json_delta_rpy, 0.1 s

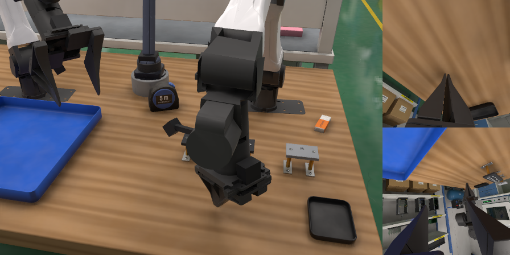R 296 -72 136, 58 54 -61, -70 71 -3, 75. L 431 202 23, 10 11 -99, -66 75 2, 3. Camera 892 211 469, -83 -9 -55, -11 99 0

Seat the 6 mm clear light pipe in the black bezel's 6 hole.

{"left": {"position": {"x": -0.4, "y": 0.4, "z": -2.2}, "rotation": {"roll": 0.3, "pitch": -0.3, "yaw": 4.4}, "grip": 0.01}}
